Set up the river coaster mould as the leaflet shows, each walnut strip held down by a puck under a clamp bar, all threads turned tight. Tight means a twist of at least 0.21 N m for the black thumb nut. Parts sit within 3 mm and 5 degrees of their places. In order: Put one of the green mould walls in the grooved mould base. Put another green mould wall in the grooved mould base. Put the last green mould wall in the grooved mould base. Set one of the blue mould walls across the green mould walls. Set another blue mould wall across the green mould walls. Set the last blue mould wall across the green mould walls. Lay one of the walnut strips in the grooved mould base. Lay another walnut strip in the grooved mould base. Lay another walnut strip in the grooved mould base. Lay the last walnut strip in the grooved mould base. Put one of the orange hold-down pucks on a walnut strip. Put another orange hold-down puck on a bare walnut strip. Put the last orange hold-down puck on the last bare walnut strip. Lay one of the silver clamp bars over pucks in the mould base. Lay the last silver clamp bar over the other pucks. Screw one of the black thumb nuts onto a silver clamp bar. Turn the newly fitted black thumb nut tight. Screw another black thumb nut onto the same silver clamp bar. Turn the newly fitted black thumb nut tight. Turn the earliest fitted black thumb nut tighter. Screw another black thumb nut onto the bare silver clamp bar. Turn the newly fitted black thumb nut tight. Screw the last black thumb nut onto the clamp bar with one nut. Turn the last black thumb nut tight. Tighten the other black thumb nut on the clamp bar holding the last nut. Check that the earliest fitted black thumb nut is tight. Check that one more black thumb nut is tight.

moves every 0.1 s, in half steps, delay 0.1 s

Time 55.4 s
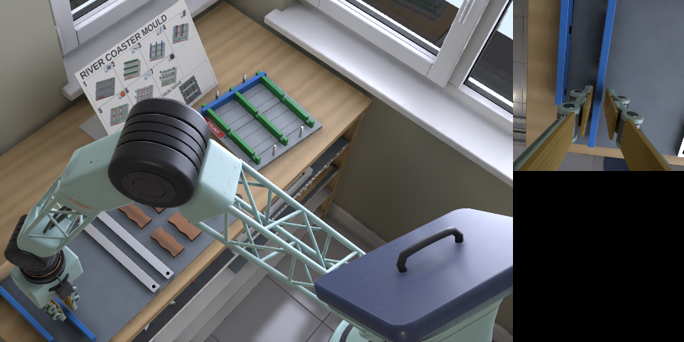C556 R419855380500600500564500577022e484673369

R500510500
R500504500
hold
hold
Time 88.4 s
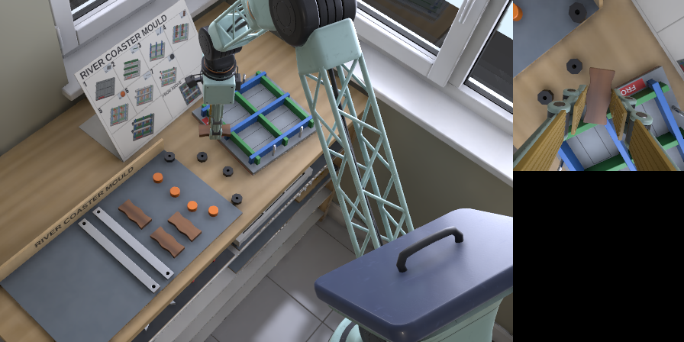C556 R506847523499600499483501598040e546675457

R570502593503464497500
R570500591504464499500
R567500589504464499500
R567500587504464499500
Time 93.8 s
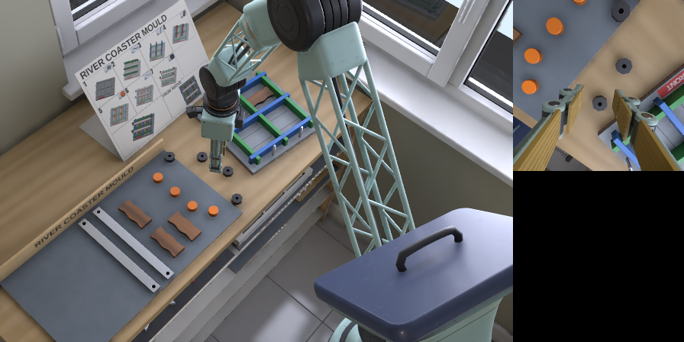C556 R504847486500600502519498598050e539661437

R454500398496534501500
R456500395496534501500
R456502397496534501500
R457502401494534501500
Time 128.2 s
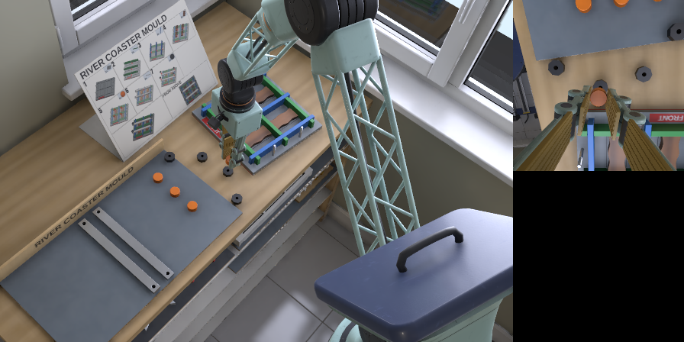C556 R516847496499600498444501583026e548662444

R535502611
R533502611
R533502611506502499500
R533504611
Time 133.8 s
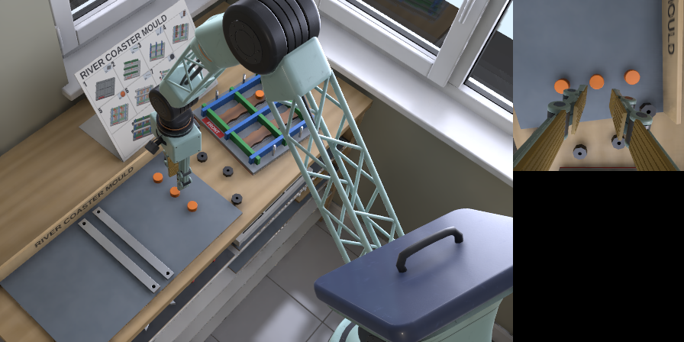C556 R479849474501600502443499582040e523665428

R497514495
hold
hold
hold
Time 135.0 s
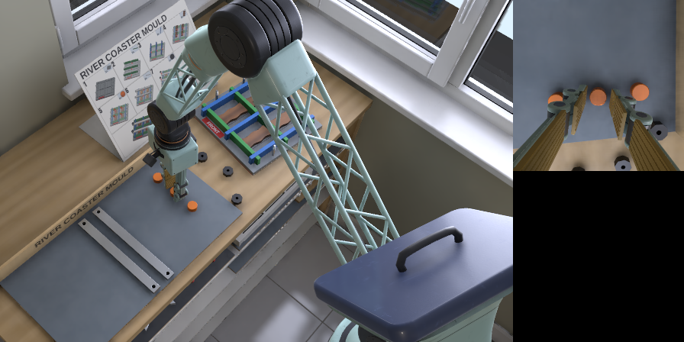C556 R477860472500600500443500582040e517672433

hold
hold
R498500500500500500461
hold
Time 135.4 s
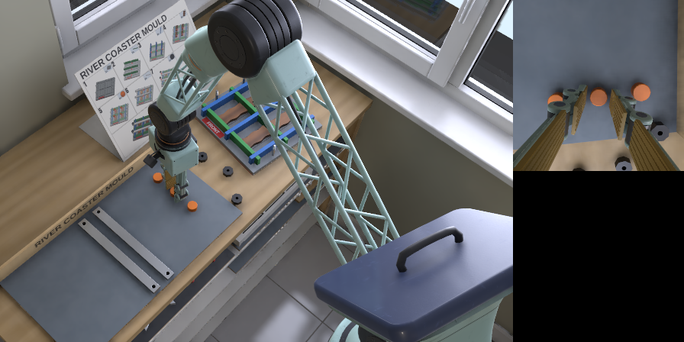C556 R477861472500600500443500582040e517672433

R500500500
hold
hold
hold
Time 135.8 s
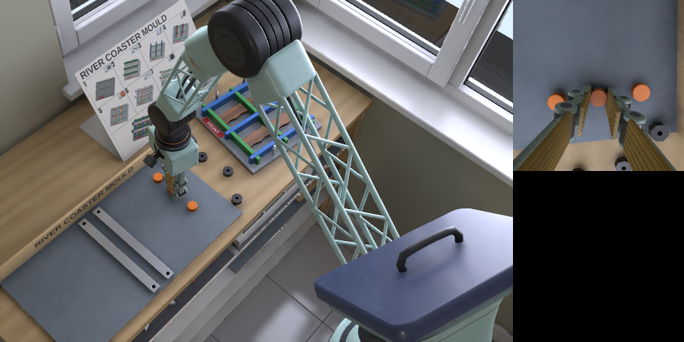C556 R477861472500600500443500582026e517672433

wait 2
R500486500
R505470505
R520454518
R539448534498502500500
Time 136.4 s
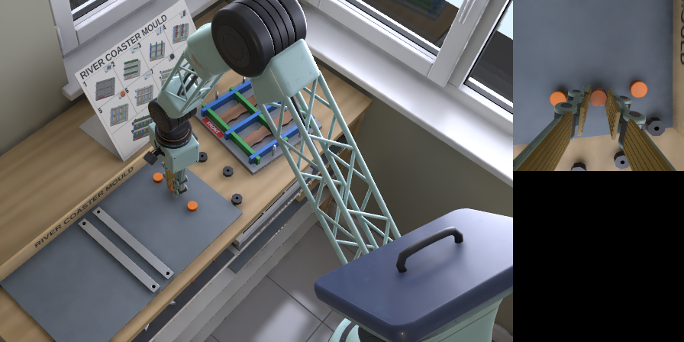C556 R479855474500600501442499582026e521668431

R559454552
R572466564500502498500
R579484570
R582490572
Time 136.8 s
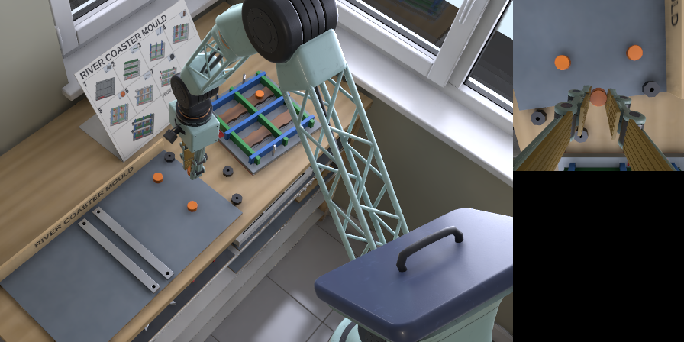C556 R491848484499600499444500583026e531664435

R582496574502502498500
R580498574
R580500574
R582500572503502497500
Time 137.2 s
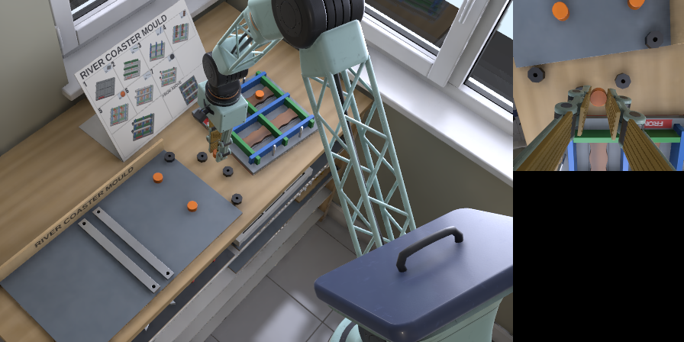C556 R510847502499600499444500583026e545665446

R582502572
R582502574503502497500
R582502574
R582502574502502498500
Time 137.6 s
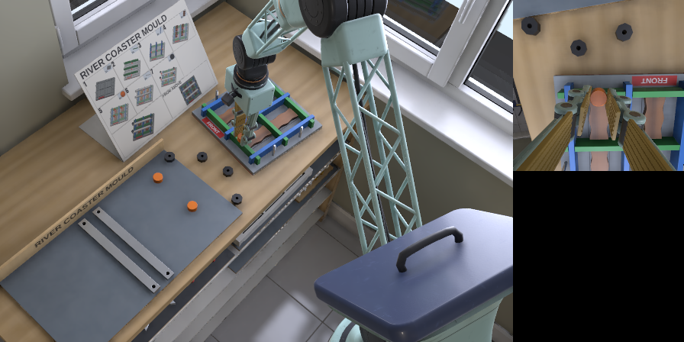C556 R525847515499600499445500584026e554666452

R580500574
R580500572
R577500567
R570502564503502497500
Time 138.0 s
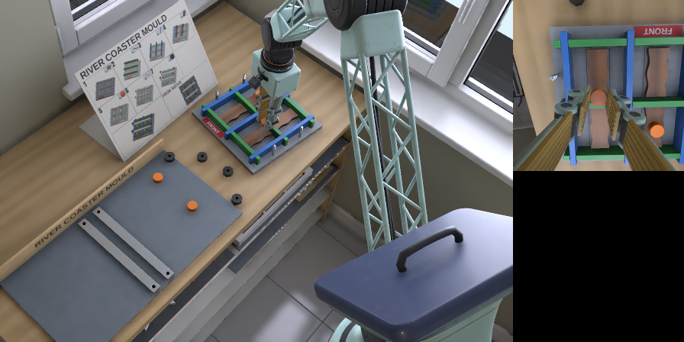C556 R544847532499600499446500584026e568670462

R557506553
R546508541
R530512526
R516514515
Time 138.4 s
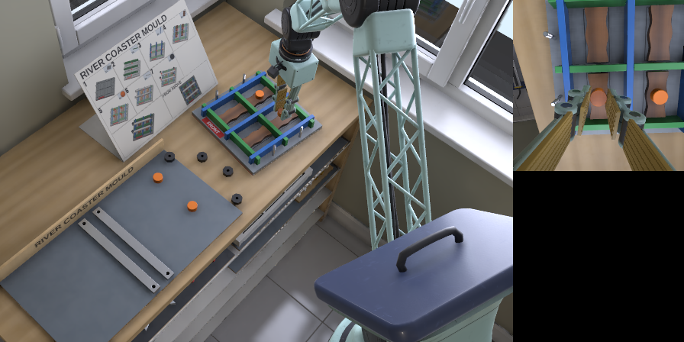C556 R554848541499600499447500584026e574674467

R504510507
R500504502
R500500500
hold
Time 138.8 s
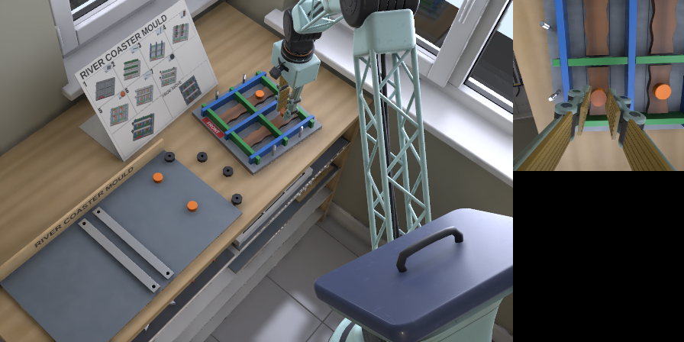C556 R555850542500600500446500584026e573675468

hold
R498508500
R498516500
R500522500
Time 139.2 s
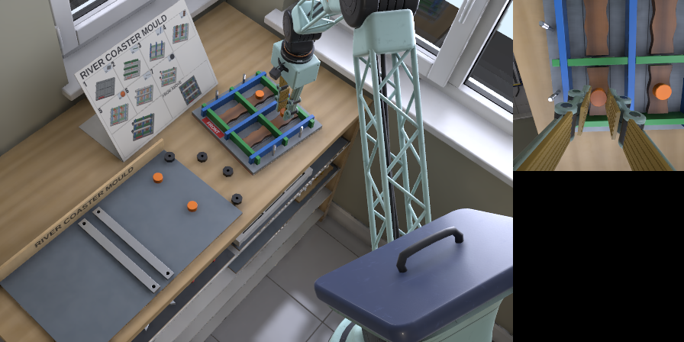C556 R555851542500600500446500584026e573676469

R500522500
R500520500
R500516498
hold
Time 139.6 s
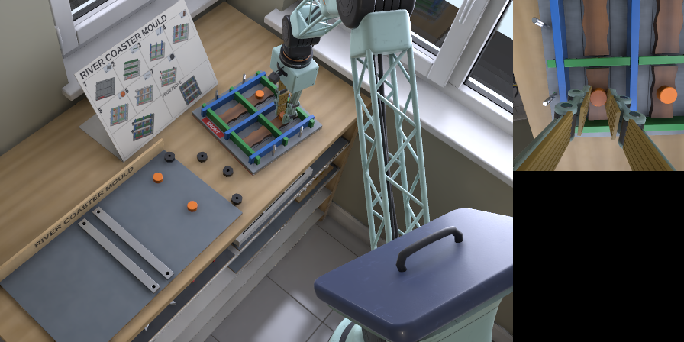C556 R555855542500600500446500584026e573678471

R500502500
hold
hold
R500502500500500500513
hold
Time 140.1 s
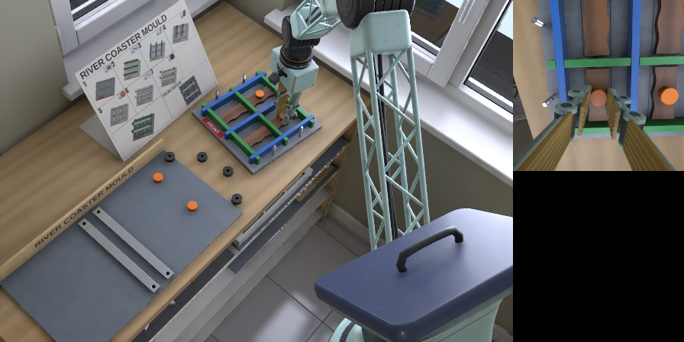C556 R555855542500600500446500584026e573678471

hold
hold
hold
hold
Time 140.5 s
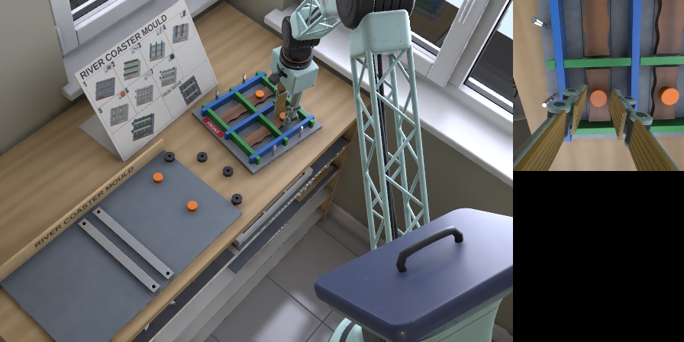C556 R555855542500600500446500584040e573678471

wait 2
R500484500
R495470497
R476460485
R452468470
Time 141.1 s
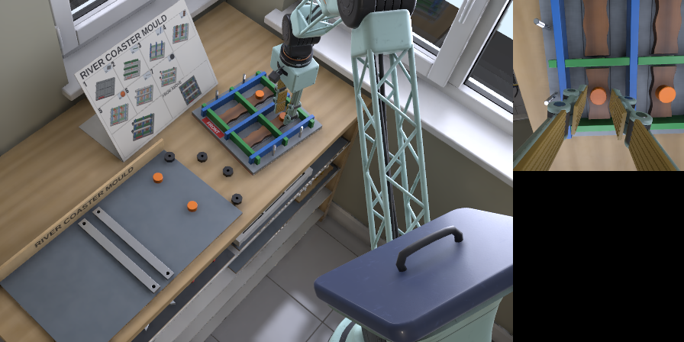C556 R555852542500600500446500584040e573676469

R428480453
R413492444500498500500
R406500439
R406498439498498500500
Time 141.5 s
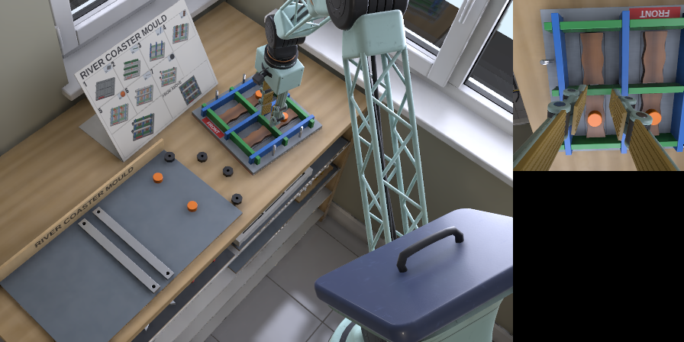C556 R538848531500600501446499584040e561671460

R406498439
R406502439
R406502439498498502500
R405500442
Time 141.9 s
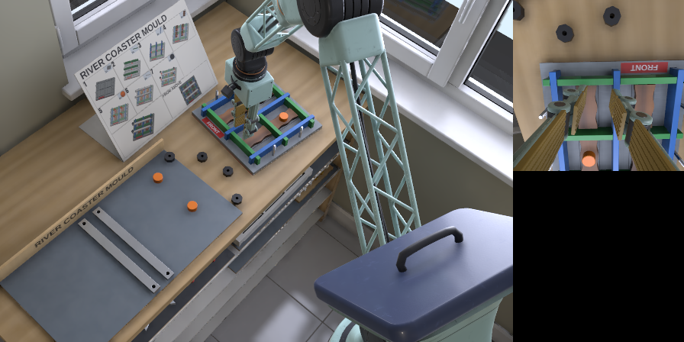C556 R519848518501600501445500584040e549669453

R406500439
R406500439
R407500441497498503500
R407500441
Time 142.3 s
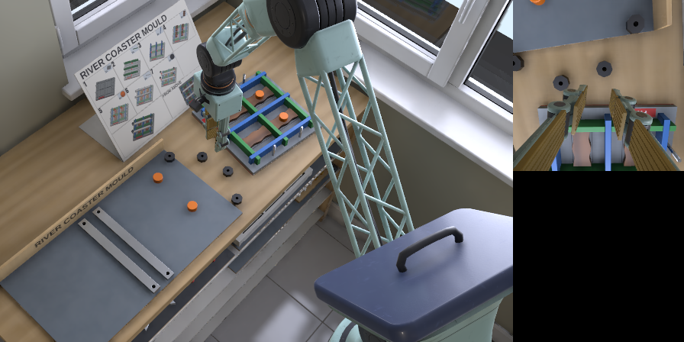C556 R501848507501600501445500583040e539669447

R406500439498498502500
R406502439498498502500
R411502442
R416504447
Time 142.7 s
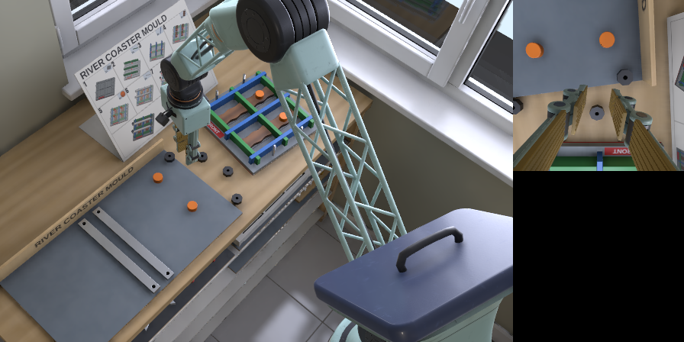C556 R479848492501600501443500582040e524670437

R431508456
R445514465498498502500
R467520479
R481518490
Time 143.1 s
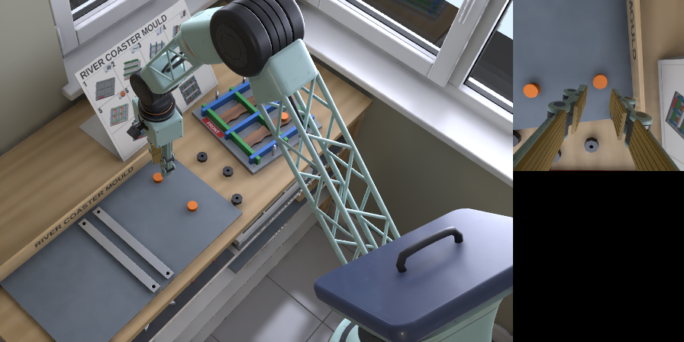C556 R466850483502600501443500582040e516673432

R493512497
hold
hold
hold
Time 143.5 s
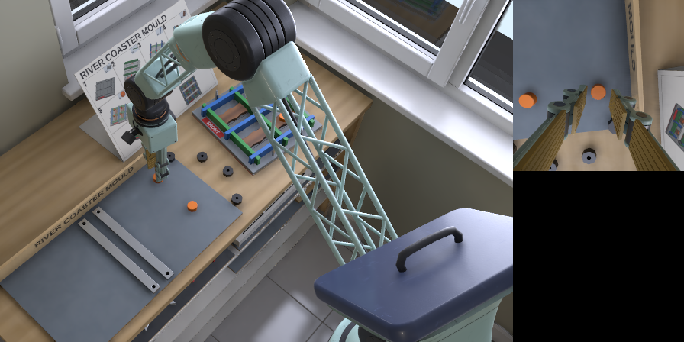C556 R464852483501600500443500582040e515673433

R500512502
R500522502
R500532502
R500534500
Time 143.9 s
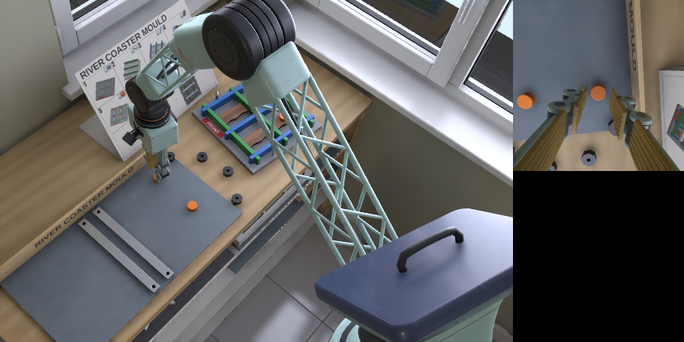C556 R464854483500600500443500582040e515675434

R500530500
R500522500
R500508500
R500502500
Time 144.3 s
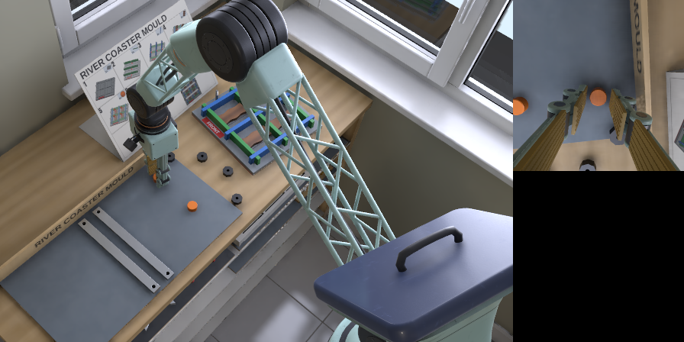C556 R464861483500600500443500582040e512679436

hold
hold
R500500500500500500461
hold
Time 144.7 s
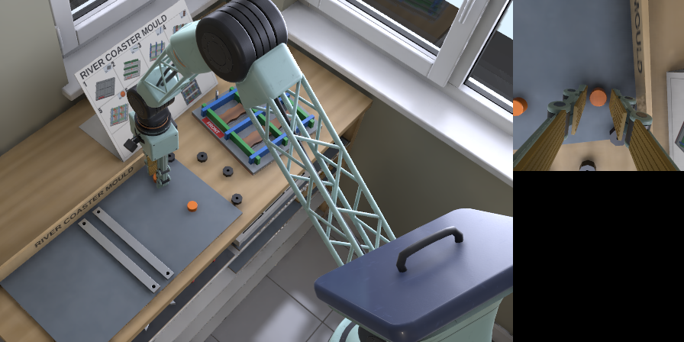C556 R464861483500600500443500582040e512679436

hold
hold
hold
hold
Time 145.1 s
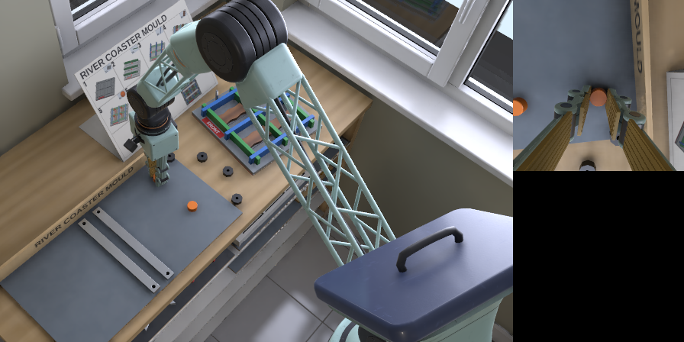C556 R464861483500600500443500582026e512679436

R500486500
R503472503
R517454519
R531448538498502500500
R550452558
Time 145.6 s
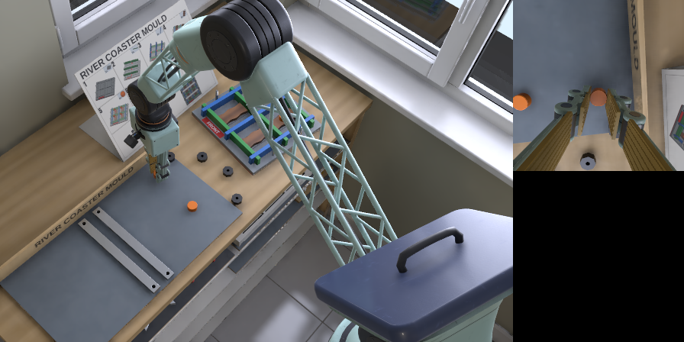C556 R466854485500600501443499582026e518674436

R561466572
R568484581500502498500
R570490583
R570496583
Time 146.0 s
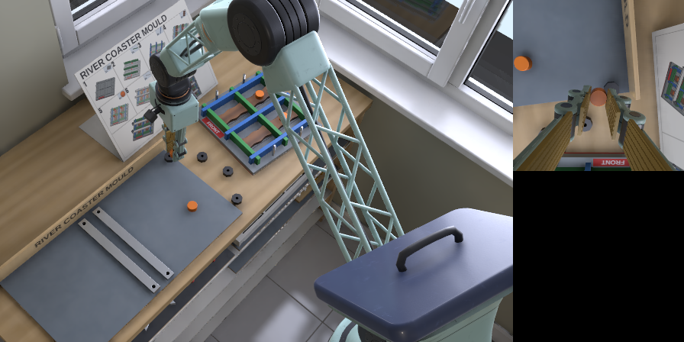C556 R477847499499600499444501583026e526672441

R569500581503502497500
R569502581504504499500
R570500583
R570500583
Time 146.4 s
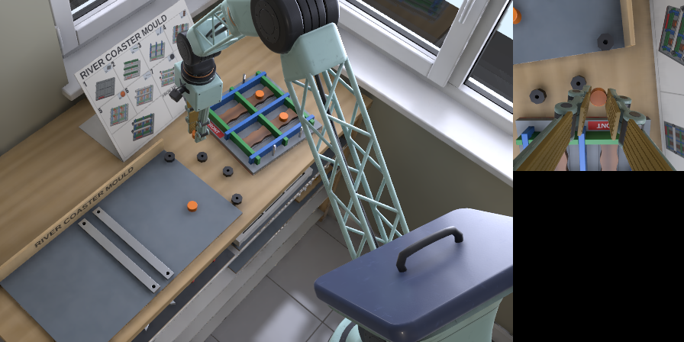C556 R494847518499600499445501584026e538675453

R568500583502502498500
R565502578
R561502570
R550504558504502499500
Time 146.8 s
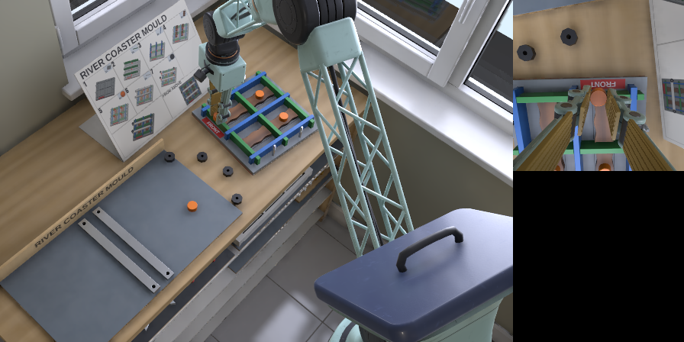C556 R508847535500600498446501584026e547680463

R539506545
R525512527
R512514516
R504510507
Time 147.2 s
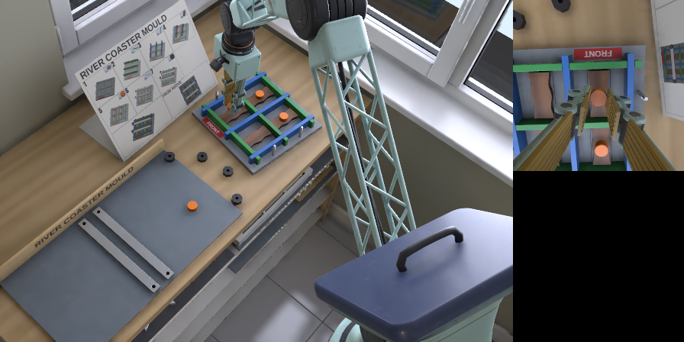C556 R515848543499600499447501585026e550682466

hold
hold
hold
R500506500
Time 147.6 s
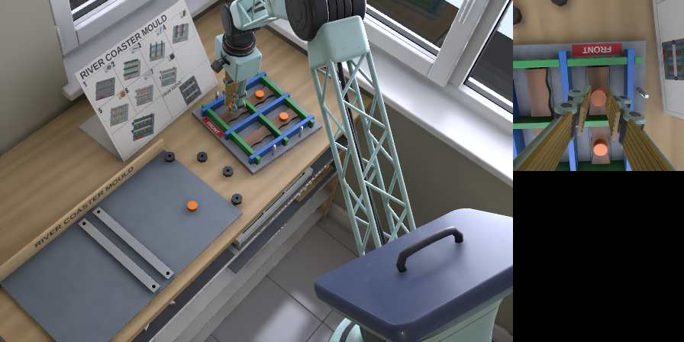C556 R515849544500600500447500585026e550683467

R500514500
R500522500
R500522500
R500520500
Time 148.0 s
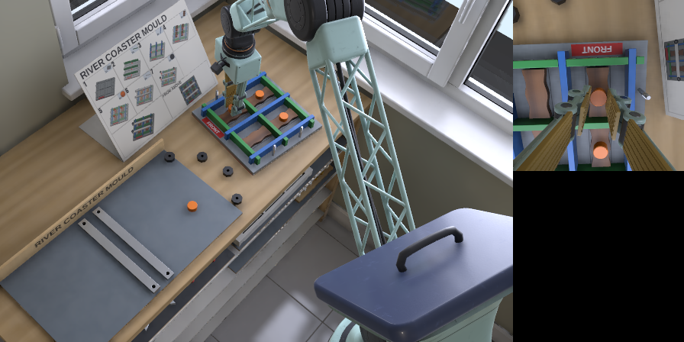C556 R515852544500600500447500585026e550684468

R500516500
hold
hold
hold
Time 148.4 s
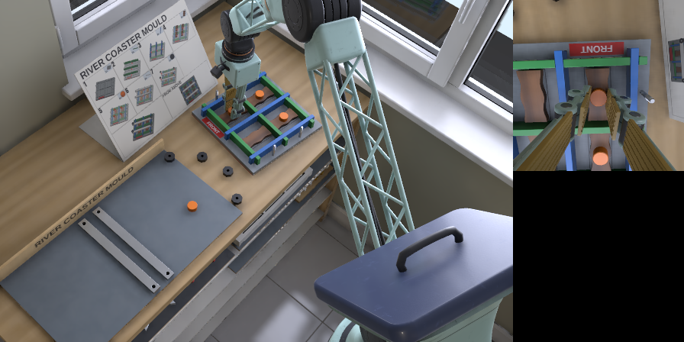C556 R515855544500600500447500585026e549686469

R500500500500500500513
hold
hold
hold
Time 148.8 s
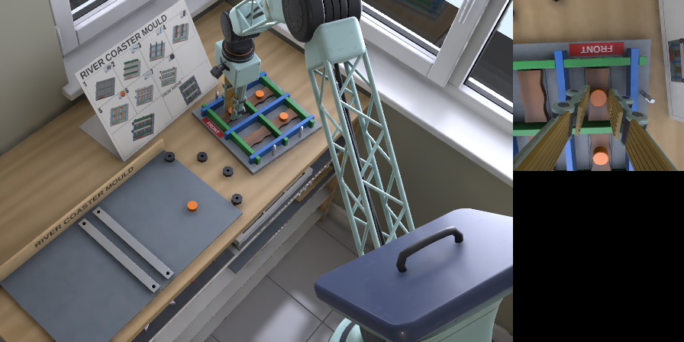C556 R515855544500600500447500585040e549686469

hold
hold
R500484500
R499470494
R491462469
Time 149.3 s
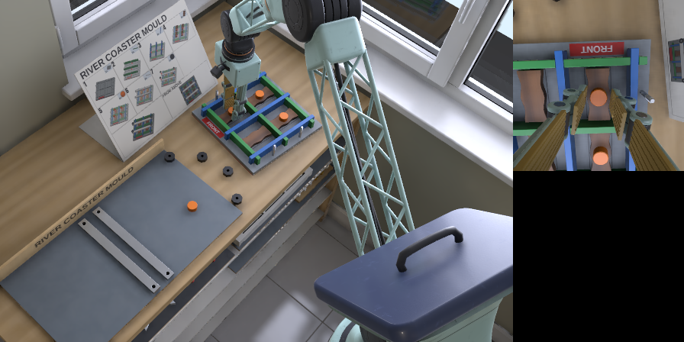C556 R515853544500600500447500585040e550684467

R482468440500498498500
R472478414
R469492398
R468500393498498500500
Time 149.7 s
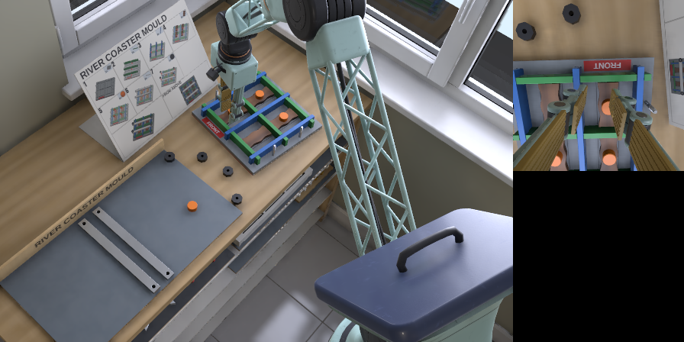C556 R512847533500600501446499584040e548677460

R467500391
R467498391
R465500391496498499500
R467500391
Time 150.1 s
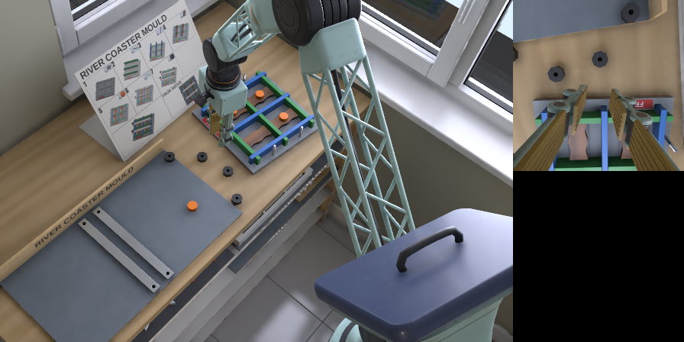C556 R505848510500600502445498584040e542668448

R465500391
R467500391496498501500
R466500393
R466502397496498501500
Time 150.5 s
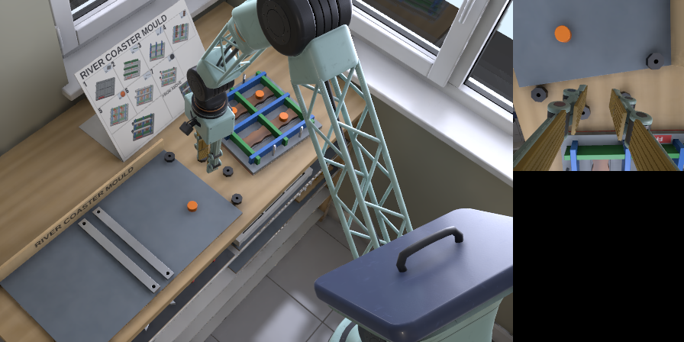C556 R497847484500600502444498583040e534661433

R468504403
R475508417
R482514437496498499500
R489522461
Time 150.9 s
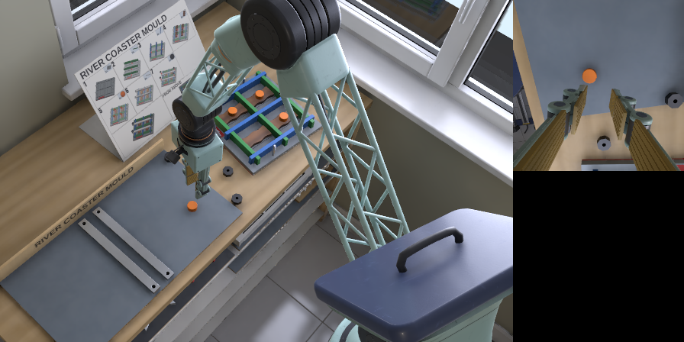C556 R492848466500600502444498583040e529659426

R492522481
R499514494
R500504498497500503500
hold
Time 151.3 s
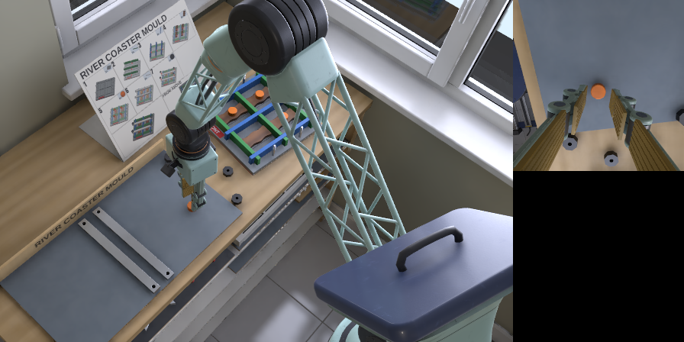C556 R490852461501600501443500582040e526661425

hold
R500510500
R500522502
R500532502
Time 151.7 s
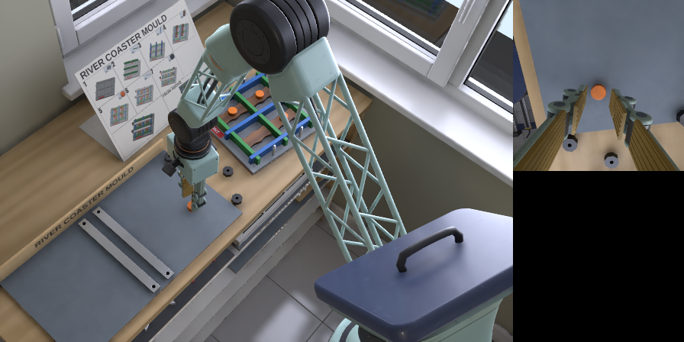C556 R490853461500600500443500582040e525662427

R500534500
R500530500
R500522500
hold
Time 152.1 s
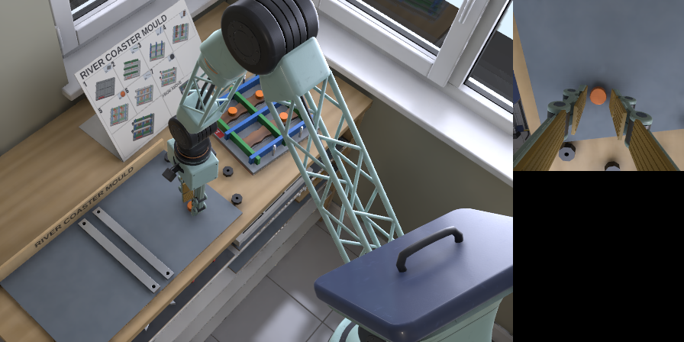C556 R490860461500600500443500582040e522666430

hold
hold
hold
R500502500500500500461
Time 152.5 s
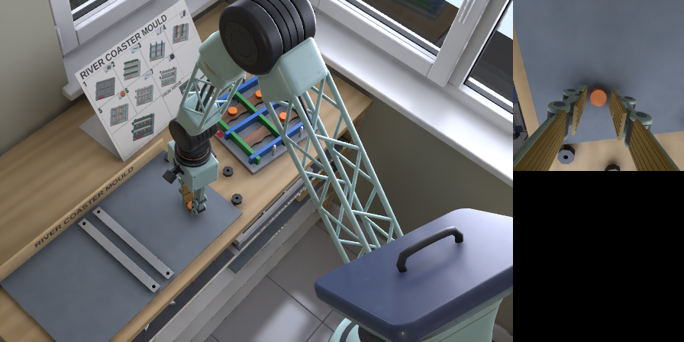C556 R490860461500600500443500582040e522666430

hold
R500500500
hold
hold
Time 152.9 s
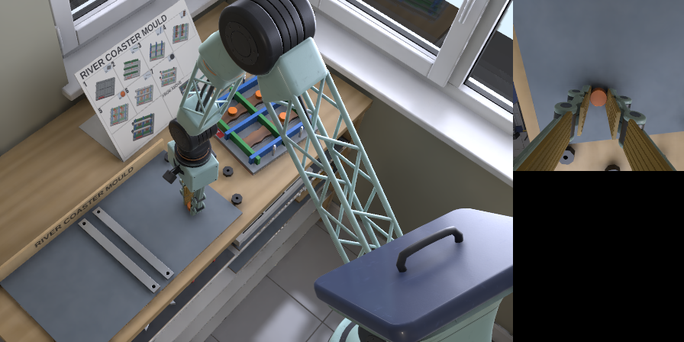C556 R490860461500600500443500582026e522666430

hold
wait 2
R500486502
R506468507
R520450524
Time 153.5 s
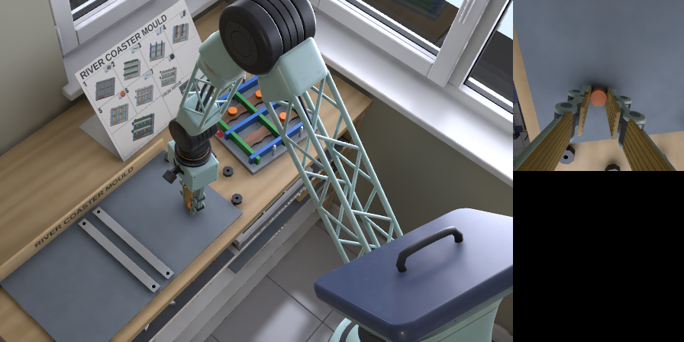C556 R490860461500600500443500582026e522666430

R533444548500502498500
R551452571
R560468585500502498500
R566484594500502500500
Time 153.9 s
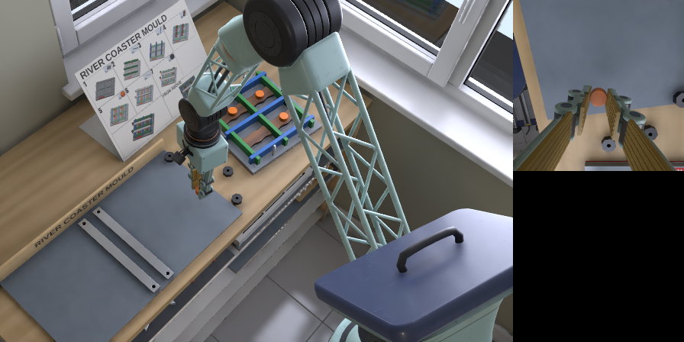C556 R497849470500600500443500582026e533659430

R567492596502502500500
R567498596
R568500593503502497500
R569502595
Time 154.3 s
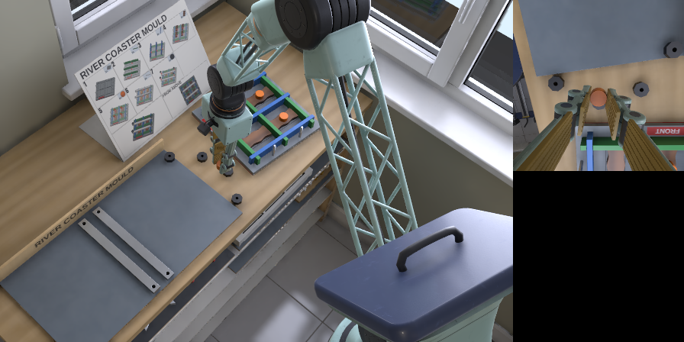C556 R511846490498600498444501583026e545661440

R569502595503504497500
R564502592
R560502585
R551504572
